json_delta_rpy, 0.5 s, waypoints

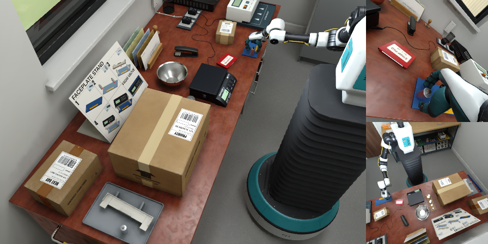R 425 -503 45, -1 0 -100, 93 -36 0, 38, tips 15 20 124, 24 73 125, 6 73 125, -10 40 66, -21 39 60. Base. Camera 399 1060 1284, 17 -59 -79, -96 -28 -1

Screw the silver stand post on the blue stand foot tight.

{"arm": {"position": {"x": 1.0, "y": 0.7, "z": 0.4}, "rotation": {"roll": 0.3, "pitch": -0.7, "yaw": 30.2}, "thumb": {"thumb_x": 0.1, "thumb_y": -0.8, "thumb_z": 0.2}, "index": {"index_x": 0.0, "index_y": -0.1, "index_z": 0.0}, "middle": {"middle_x": 0.0, "middle_y": 0.1, "middle_z": 0.0}, "ring": {"ring_x": 0.0, "ring_y": 0.0, "ring_z": -0.2}, "little": {"little_x": 0.2, "little_y": 0.0, "little_z": 0.1}}, "base": {"forward": 0.0, "left": -0.1, "turn_left": 0.0}}
